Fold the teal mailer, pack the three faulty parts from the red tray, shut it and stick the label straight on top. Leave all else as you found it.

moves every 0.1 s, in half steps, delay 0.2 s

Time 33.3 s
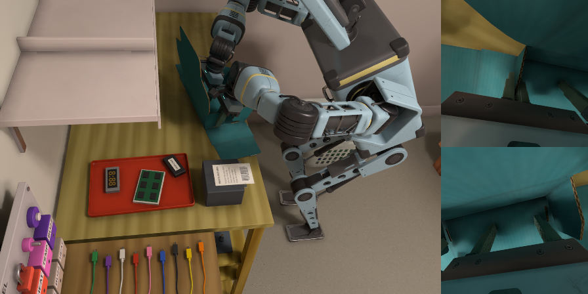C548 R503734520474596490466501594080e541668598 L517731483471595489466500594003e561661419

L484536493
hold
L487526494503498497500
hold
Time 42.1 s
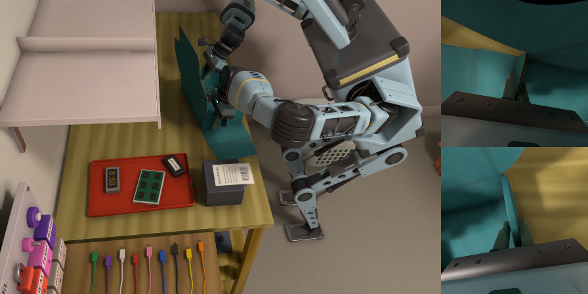C548 R501729537453586481465502594020e549662619 L513734482476597491465500594002e560664419

hold
hold
hold
hold
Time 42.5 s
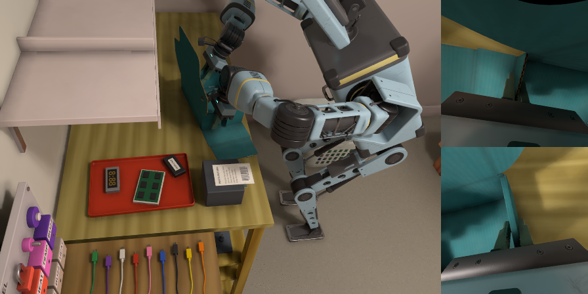C548 R501729537453586480465502594018e549662619 L513734482476597491465500594002e560664419

R492508499512504502515
R489508496518506504500
R489508494520508504500e485480455
R494504498518508504500
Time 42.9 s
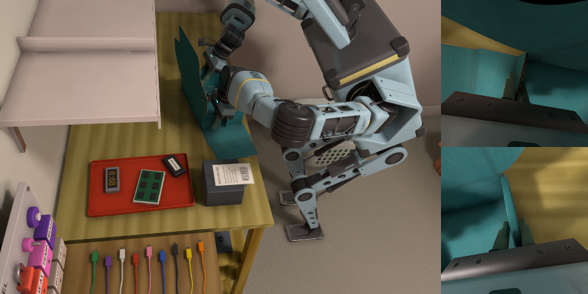C548 R501729537452586483466500594022e549661618 L513734482476597491465500594002e560664419

R498504499510506503500
R498502499504502501497
R499502497500500500508
R499502497500500500490
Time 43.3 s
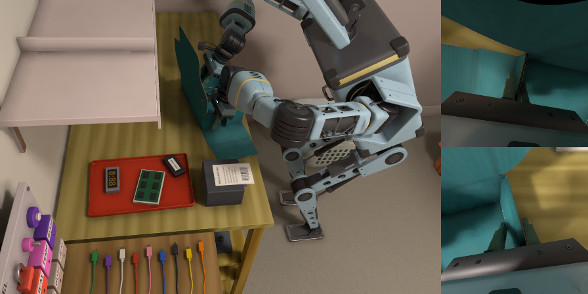C548 R499730537449586495470488595034e546659611 L513734482476597491465500594002e560664420

R499502497500502500490
R498502499501500498490
R499504496503500499490
R499504497502502501490
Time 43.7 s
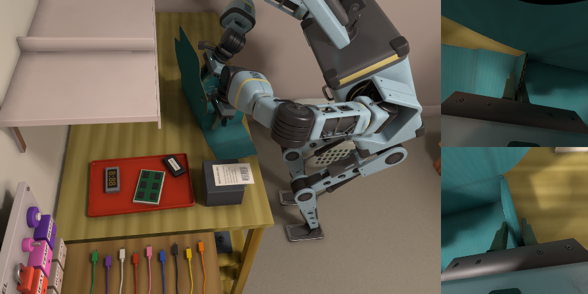C548 R499730537449586494470489595028e547658611 L513734482476597491465500594002e560664419

R499506496502502501490
R498506493503502499490
R498504493503502499490
R498504493501500498490
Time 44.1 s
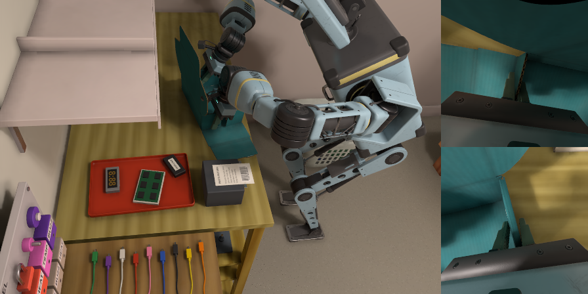C548 R499730538449586493470490595021e547659612 L513734482476597491466500594002e560664419

R498504493497496497491
R498502493493494496492
R497502495491494495493
R497502497491496495494
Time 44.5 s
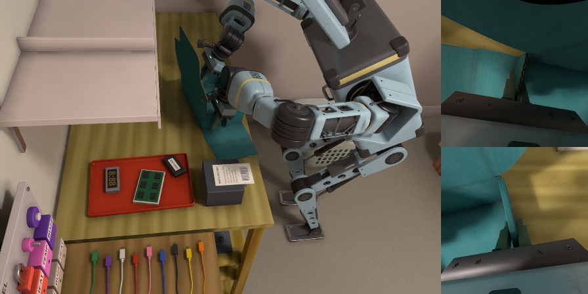C548 R499730538450586489467493594014e548659614 L513734482476597491465500594002e560664419

R496502499494498498495
R496502499500500500495
R496500499502500501495
R498500499
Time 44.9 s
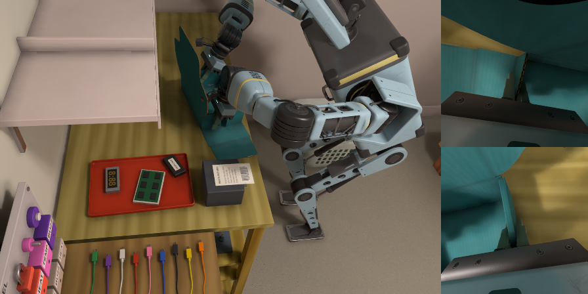C548 R499730538454587481464501593009e549661618 L513734482476597491465500594002e560664419

R498502499500500500504
R496512501502502501500
R494524500
R493532502504502501500
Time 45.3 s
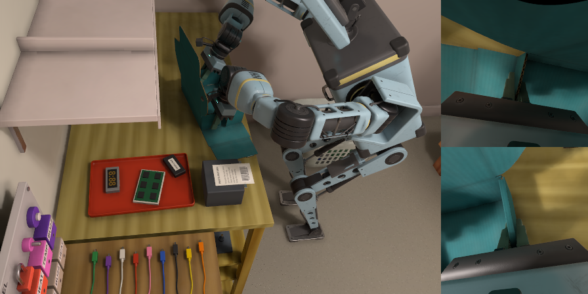C548 R499730538453587482464500593009e549661618 L513734482476597491465500594002e560664419

R492540504506504502510
R494544506508504501505
R492538504506504500500
R492540504506504502500
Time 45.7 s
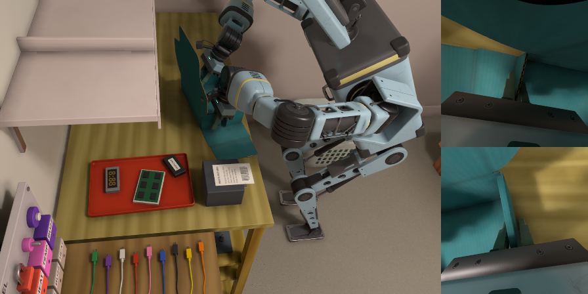C548 R499732538452586484465498593020e548663617 L513734482476597491465500594002e560664419

R490542505505504504500
R490544505505506504500
R490546505
R491544503
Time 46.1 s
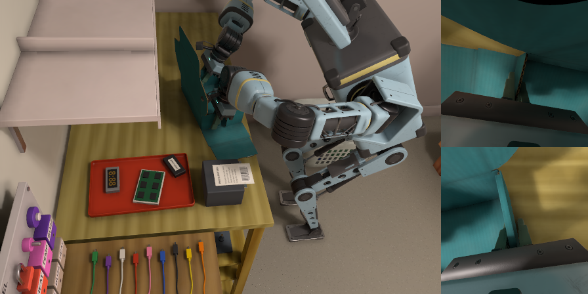C548 R499733538452587487465495594016e548662616 L513734482476597491465500594002e560664420

R491540501501502503495
R492534499499502504500
R492528498495500503495
R493522496495500503500
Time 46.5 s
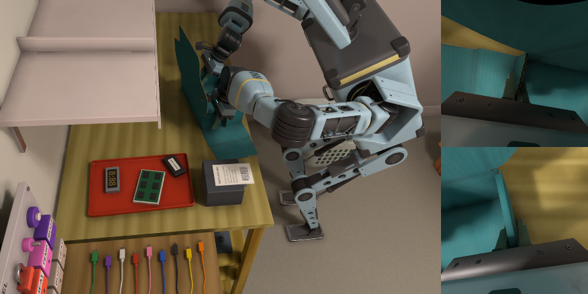C548 R499733538454587486465496593013e547662616 L513734482476597491465500594002e560664420

R493516496494498504497
hold
R492516498498498506497
R492516498499498504497
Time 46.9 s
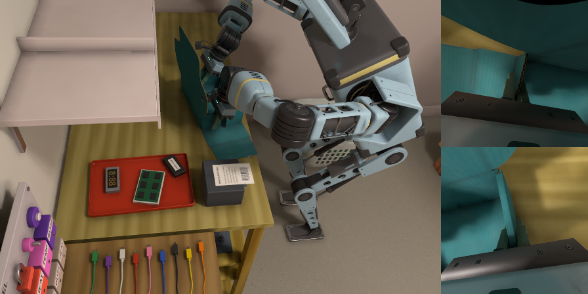C548 R500733538455588483464500593011e548663617 L513734482476597491465500594002e560664419

hold
R492516498498498506497
hold
hold
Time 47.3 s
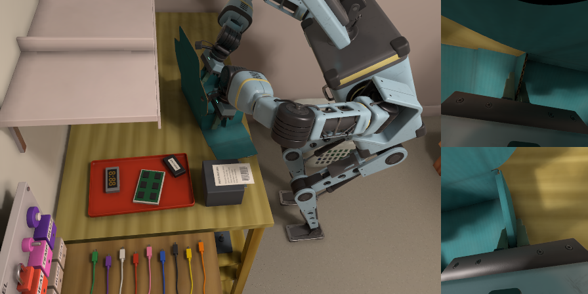C548 R500733538455588483465500594010e548663617 L513734482476597491465500594002e560664419

R492518498499498504495 L502522501501502496528
R492522498e498506499 L502516501
R492522498499498504500e498506499 L512490502
Re498508499 L523454499501500496500
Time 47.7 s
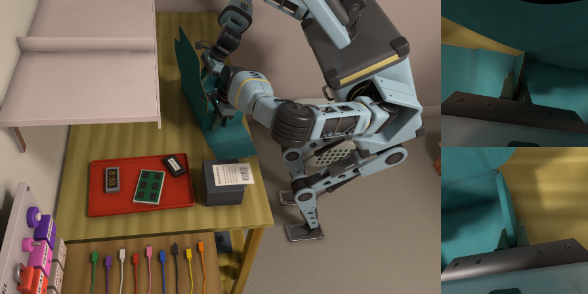C548 R499733537455588483464500593009e548663617 L513734482476597492466500594016e560664419

L525420506508502501500
L530414505516504503469
L534416492522504505500e546470443
R494520500 L538424473526504504500e560482425
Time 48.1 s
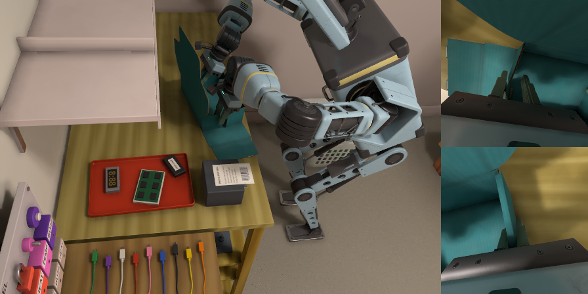C548 R499733537455588482464500593009e548662617 L519722483476597496467496594028e563660417

R494514500497500503500 L539450443528504503500e578508403
R494508500493500502500 L542476417528504503500e597534391
R493508502487500500500 L543488407528504505500e613548392
R495508503484500499500 L542492409528504505500e621552407
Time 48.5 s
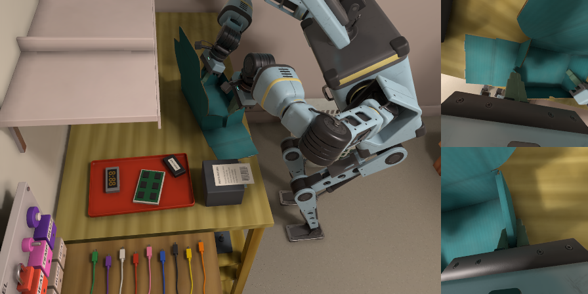C548 R499733537455588482464501593009e548662617 L526709476473595512469479593000e576657401

R494506504480500498500 L539502412528504505500e624558423
R494508504478500497500 L534516414528504505500e625558440
R494508504480500496500 L526530420528504505500e617552458
R497508503484500499500 L519540435526504504500
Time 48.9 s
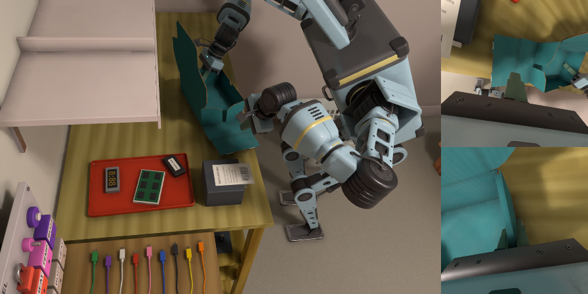C548 R499732538459587472464513592009e550664621 L537708454469588536474456586000e602668380

L499550479516502503500
L480554523
L472558546
L475554544
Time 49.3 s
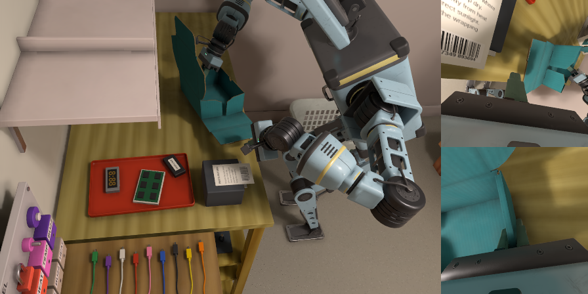C548 R499732538461585464465522591009e552667625 L539717445468581549478443579000e620677374

R497514501503500505500 L484532529500500500500
R497520501506500506500
R498520499510500508500 L498496499
R498520499513500511500 L498490499
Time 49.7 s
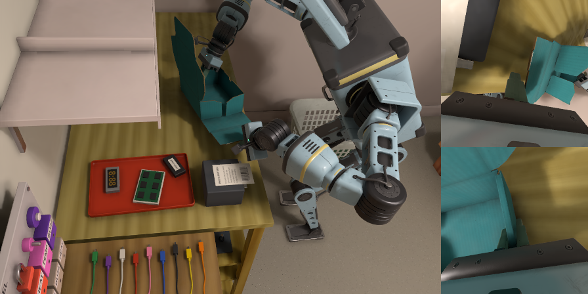C548 R499732538461586466465520591009e551666625 L535725453468581549478443579000e611678376

R498520499515500511500 L497484501
R498520499517500512500 L496480505
R498520499515500511500 L495476509
R498520499511500510500 L494474513
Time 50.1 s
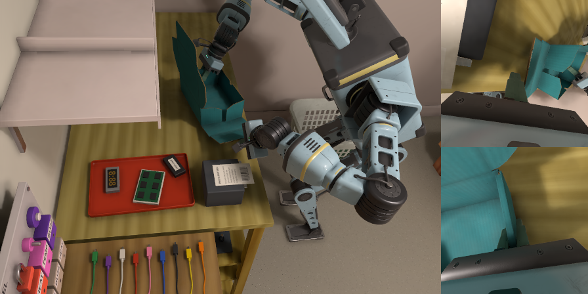C548 R499732538458587475464509593009e550664621 L535723453468581549478443579000e611678376

R498520499506500508500 L491464520
L486454531498500499500e466474514
L477456551484498499500e428454533
L471464569469496498515e401438552
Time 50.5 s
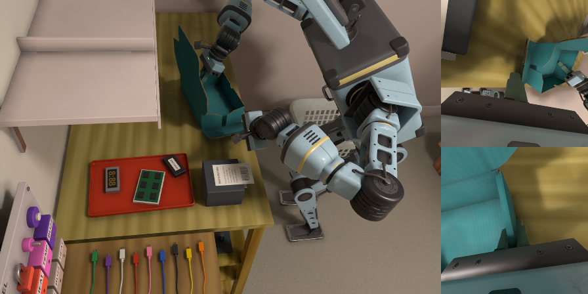C548 R499733537456588482464501593009e548662617 L534716456468581549478443579000e608676377

L473470569462494500500
L476474562460492500535
L476484555461490498500
L476496553463490496528
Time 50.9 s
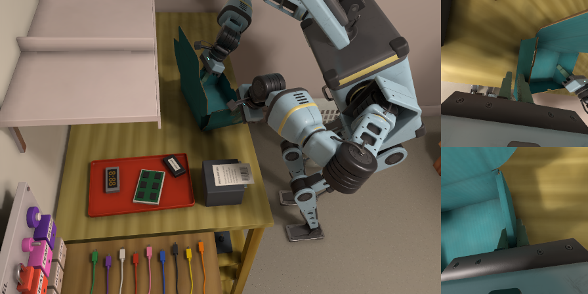C548 R499733537455588482464500593009e548662617 L528707470467590529474462589020e590664387

L478506548464490495500
L480516542467490491526e441462597
L482526530475494494500
L481532521484496499500
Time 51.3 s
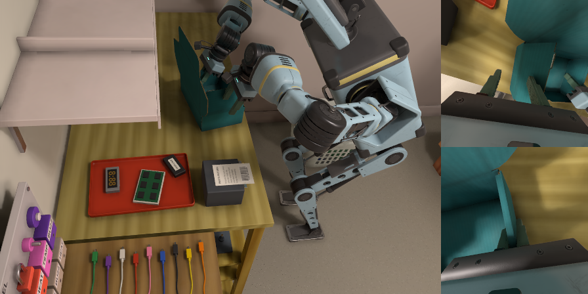C548 R499733537455588482464500593009e548662617 L524706479468595503468486593055e572652407

L481542513491498503500
L481548506496498507500
L485554499496500513500
L489558496492500518481
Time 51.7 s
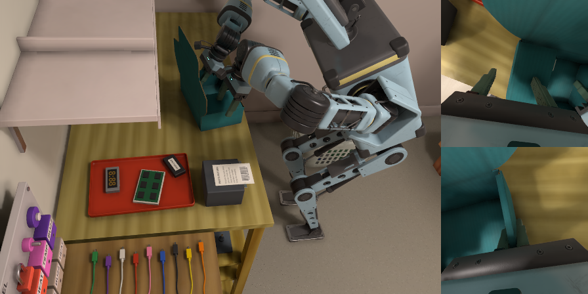C548 R499733537455588483464500593009e548662617 L520714485469594488464500593074e565650420

L490556499489500522500
L491552503487498519471
L493544502487494508500
L496534499486492498487e483504541
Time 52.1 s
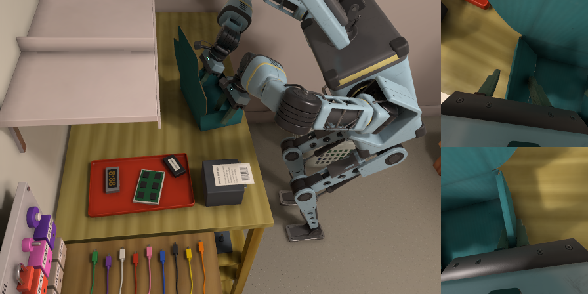C548 R499733537455588483464500593009e548662617 L518725485456588482464500593052e562654422

L500520494487492494500
L504508489487494494466
L504508489491496495500
L502508486493496496500
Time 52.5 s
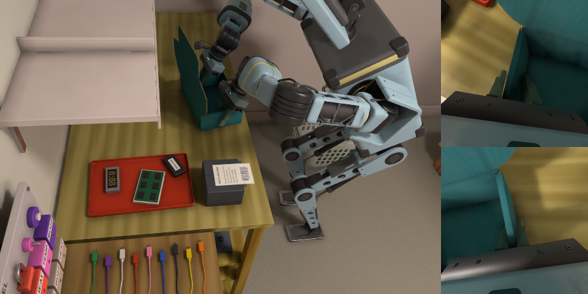C548 R499733537455588483464500593009e548662617 L518730485457586474459507591035e558655430

L502508488495496496500
L501508490495498496500
L501508490499500496500
L501506492503502497500
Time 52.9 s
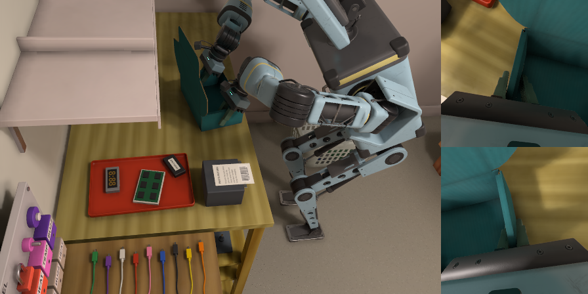C548 R499733537455588482464500593009e548662617 L518729485456586474459507591025e559655429

L497506495507504498500
L499506496505504497500
L499504496503502499500
hold
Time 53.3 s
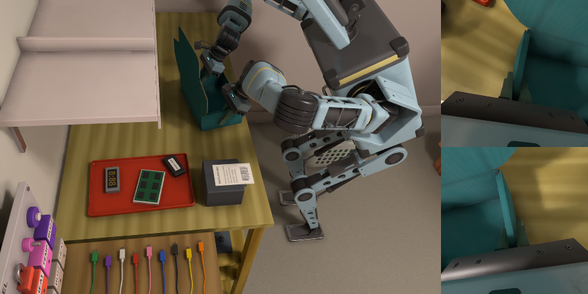C548 R499733537455588482464500593009e548662617 L519729484453586481463500593009e561656424

hold
L494516494499500497504
L490528491499498497500
L491538489497496497500
L494542487495496496510
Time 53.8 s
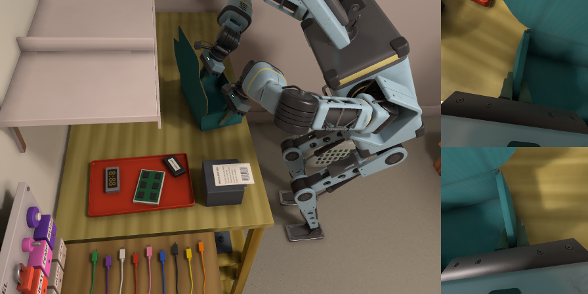C548 R499733537455588482464500593009e548662617 L518730484453586481463500593009e561656423

L495540488496496494505
L494542487495496496500
L492542487492496499500
L492544485491496501500
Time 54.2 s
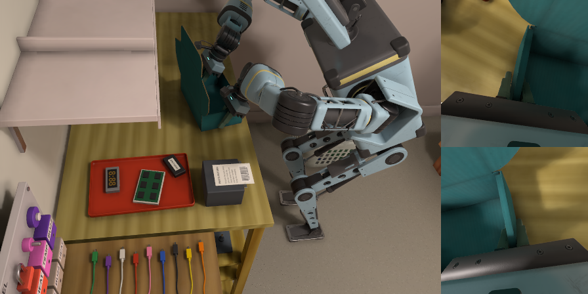C548 R499733537455588482464500593009e548663616 L519732483456587480462502593015e560658424

L490546484491496501500
L491548482491494501500
L490546484492496504500
R494504498500500500500 L494504498500500500500
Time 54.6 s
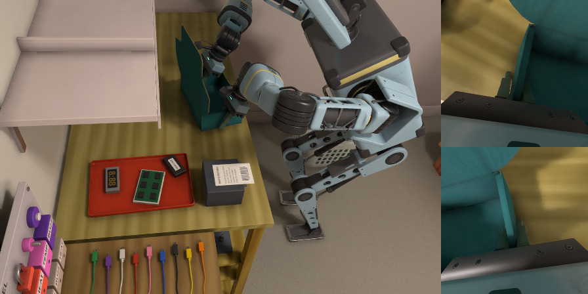C548 R499733537455588482464500593009e548663616 L519733483458588478462504592016e559658425

hold
hold
hold
hold
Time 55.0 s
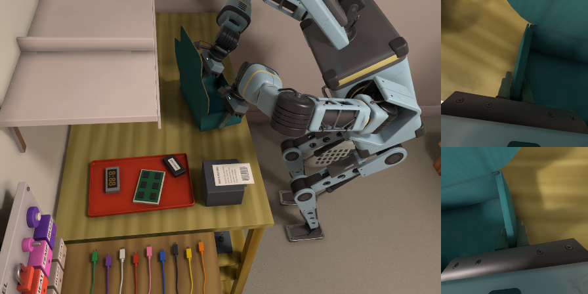C548 R498733537455588482463500593009e548662616 L518732483459589480462503592015e560658424

L498506499499500504495
R499504502499500502500 L500506500499502508500
R500504500499500504500 L497506495503504511497
R501502490499508504500 L487506481501512509500
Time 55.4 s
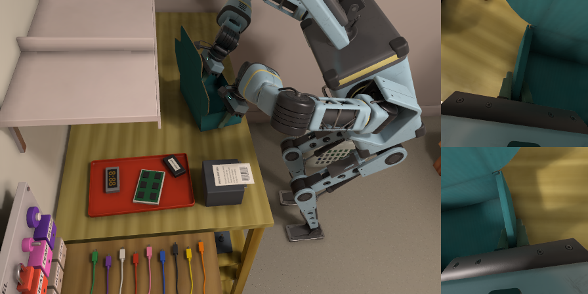C548 R498733537455588482464500593009e548662616 L518732483457588479462503592012e560658424

R501500477499516504500 L472504464498518506497
R500500468501524504500 L457504450499524504500
R501502465501528504500 L450506446499528504500
R502504467499526504500 L455508452499526504500
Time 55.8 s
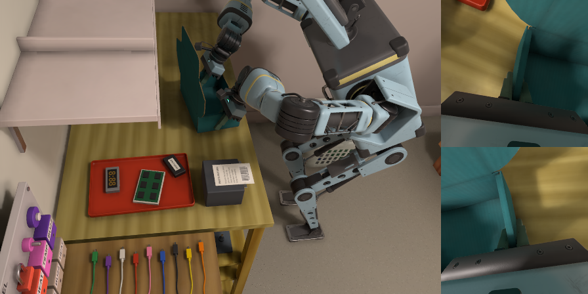C548 R499732534453587485471500596009e547662614 L514732479453587485470500595009e562658419

R502506473499520502500 L462510460499522502500
R499508483499512502500 L475510475499514502500
L487510487
R497506501501502504500
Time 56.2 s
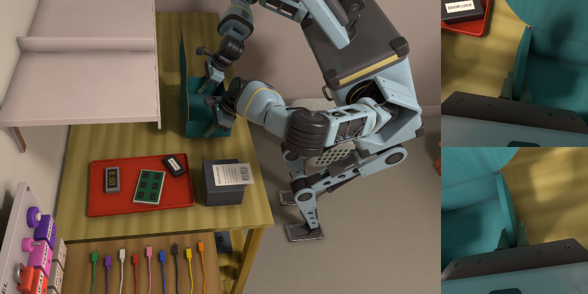C548 R500732528452587493486500599009e543662604 L507732471451587493486500599009e567660409

R497506501
hold
R497506501501500504521 L497508495499500502540
L499506497501500492540e499494504
R499502502 L500500500503498478540
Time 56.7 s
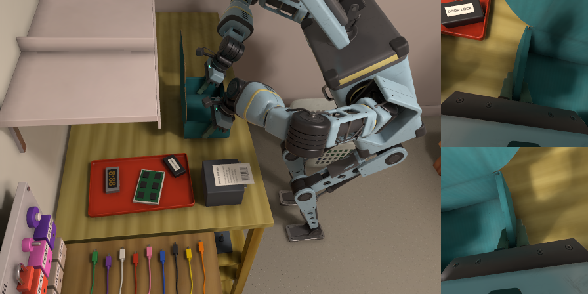C548 R500732527452588494488500599009e543662602 L506732470451587494488501599009e568661409

R508482502 L495500509503498472540
R518456504 L491500520502500467540
R526436504 L491500527503500465540
R528432505496500499500e519460519 L491500527503500465532
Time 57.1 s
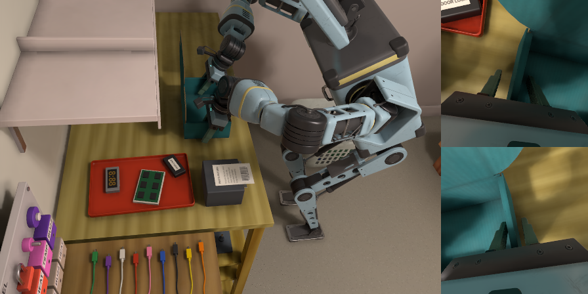C548 R501730527451587494488500599030e543661603 L505733471468594494487502599060e566660411

R523432512483496488500e527474553 L492504525500500466500
R516434522468490477500e535498587 L491506522502500469500
R497448543457486471500 L494512519500500479500
R476464560453484470470 L499522510
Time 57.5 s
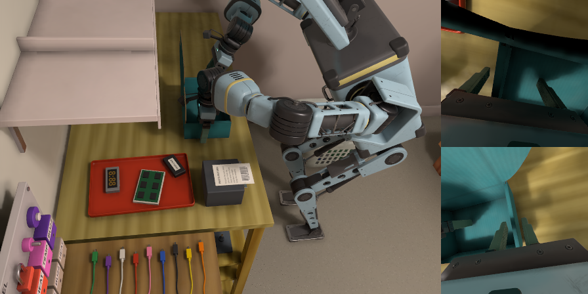C548 R506715529456589486487509599030e547654609 L503733476494600495487504599100e559663422

R466476567451484469500 L499526504498500499500
R459480562454486468500 L499534502496500501500
R445490545454486468500 L499534502
R434498523453484470500
